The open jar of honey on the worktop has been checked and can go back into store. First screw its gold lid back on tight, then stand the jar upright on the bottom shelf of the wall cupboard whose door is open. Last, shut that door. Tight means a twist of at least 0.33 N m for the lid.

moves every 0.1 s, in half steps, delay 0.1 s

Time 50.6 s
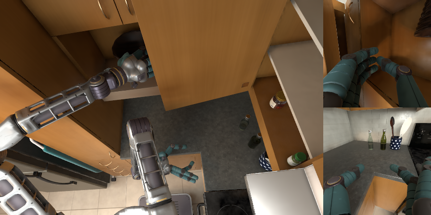C560 R485841337592522533534500406092t500439732i537661710m500559735r463664707e435721337 L470676419569524568430500571000t500511732i537493734m500486735r463492734e325638288

R465540483 L525498393500510500500e468502477
R483516491 L532498389500510500500e474500478
L538500390500510500500e480498482
L544500393498510501500e490496487
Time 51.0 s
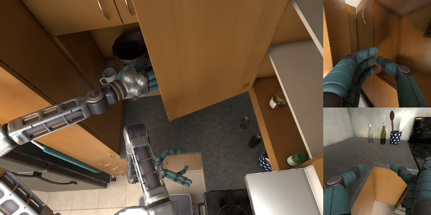C560 R478848334591523534535500406092t500439732i537661710m500559735r463664707e431727336 L474676398572523565433499574000t500511732i537493734m500486735r463492734e319638282

L550500395498510501500e495496491
L555500396498512501500e501496495
R502498499 L558500397500512500500e507496500
L560498400500512500500e513496506
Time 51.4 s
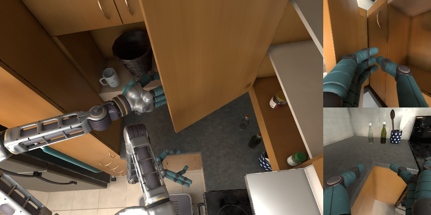C560 R479848334591524534535500406092t500439732i537661710m500559735r463664707e432726336 L484676378576524561437500578000t500511732i537493734m500486735r463492734e318637281

L566498403500510500500
L569498409498510501500
L574498413498510501500
L577498418500512500500
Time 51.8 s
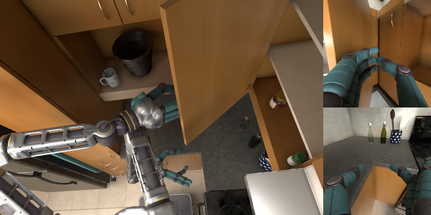C560 R479849334591524534535500406092t500439732i537661710m500559735r463664707e432726336 L497676360579524556442500582000t500511732i537493734m500486735r463492734e324635283

L581498420500512500500
L584500426500510500500
L588498428500510500500
L592498432500510500500
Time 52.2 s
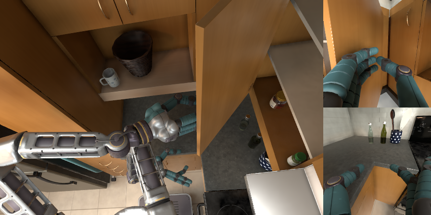C560 R479848334591524534535500406092t500439732i537661710m500559735r463664707e432726336 L513676345582524551447500585000t500511732i537493734m500486735r463492734e335635291

L594496438500510500500
L597496444500510500500
L600496449500512500500
L602496457500512500500
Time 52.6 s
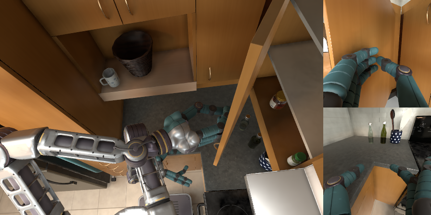C560 R479849334591524534535500406092t500439732i537661710m500559735r463664707e432726336 L533676333585524546453500588000t500511732i537493734m500486735r463493734e352636299

L603498463500512500500
L605498469500512500500
L603496475499512498500
L596496481499512498500
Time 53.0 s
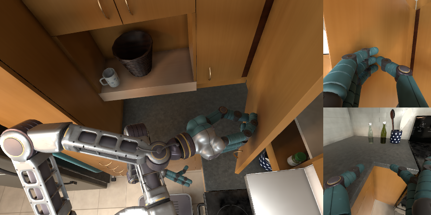C560 R479849334591524534535500406092t500439732i537661710m500559735r463664707e432726336 L554677326589525539460499591000t500511732i537493734m500486735r463493734e371638305

L586496489499512498500
L574496496502510499500
L563494498501508497500
L556494500501506497500
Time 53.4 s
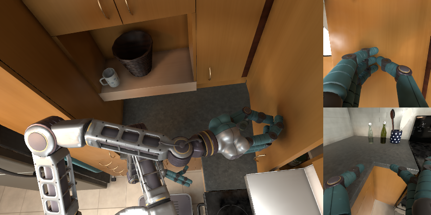C560 R479849334591524534535500406092t500439732i537661710m500559735r463664707e432726336 L572677324591525533466499594000t500511732i537493734m500486735r463493734e385642308

L548494502501506497500
L536496502
L522494501
L508494502
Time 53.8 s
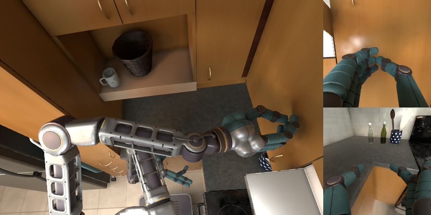C560 R479849334591524534535500406092t500439732i537661710m500559735r463664707e432726336 L582677324592525530469500595000t500511732i537493734m500486735r463493734e393644308

L500494500500502500500
hold
hold
hold
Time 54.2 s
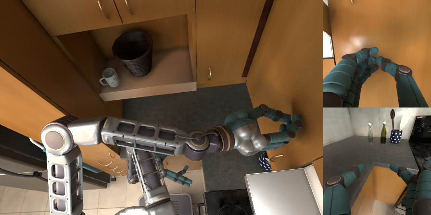C560 R479849334591524534535500406092t500439732i537661710m500559735r463664707e432726336 L583676324593525529470500595000t500511732i537493734m500486735r463493734e393644308

hold
hold
R499498498
R500498500
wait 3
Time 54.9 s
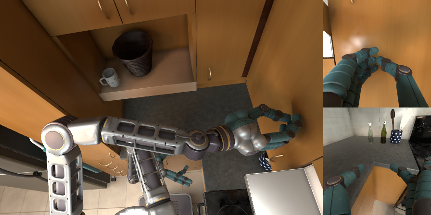C560 R479849334591524534535500406092t500439732i537661710m500559735r463664707e432726336 L583676325593525529470500595000t500511732i537493734m500486735r463493734e393644308

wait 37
L496496498
L486494496t500501500i500497501m500500499r500497501
L471494494t500511500i500487501m500492500r500487501
L444490491t500518500i500480501m500484500r500481500
L420490489t500522500i500480500m500483500r500481500
L400486487i500486500r500485500
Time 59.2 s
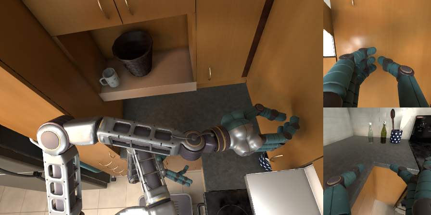C560 R479849334591524534535500406092t500439732i537661710m500559735r463664707e432726336 L576676324592524529470500595020t500523732i537478735m500475735r463479734e383642308

L394488485500500500500
L407488487
L429492490
R501498497 L459494494
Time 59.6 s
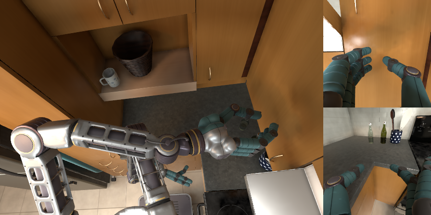C560 R479849334591524534535500406092t500439732i537661710m500559735r463664707e432726336 L556673322593523530470500595039t500535732i537468735m500467734r463467735e365638304

L484498496
L497498495
hold
hold
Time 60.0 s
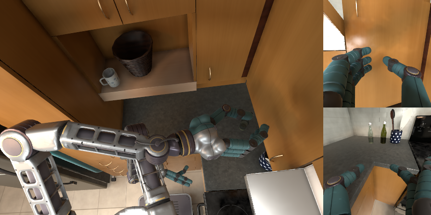C560 R479849334591524534535500406092t500439732i537661710m500559735r463664707e432726336 L553673321593524529470500595040t500535732i537467735m500467734r463467735e363637303

L498496497
hold
hold
hold
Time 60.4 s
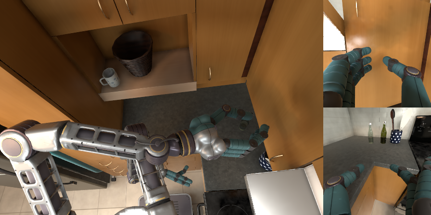C560 R479849334591524534535500406092t500439732i537661710m500559735r463664707e432726336 L552673321592524529470500595040t500535732i537467735m500467734r463467735e363637303

hold
hold
hold
hold
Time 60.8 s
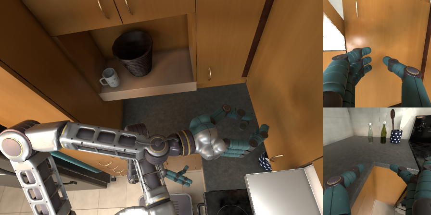C560 R479849334591524534535500406092t500439732i537661710m500559735r463664707e432726336 L552673321592524529470500595040t500535732i537467735m500467734r463467735e363637303

hold
hold
hold
hold
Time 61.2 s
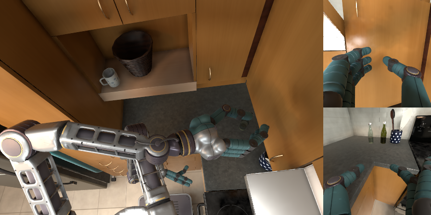C560 R479849334591524534535500406092t500439732i537661710m500559735r463664707e432726336 L552673321592524529470500595040t500535732i537467735m500467734r463467735e363637303

done
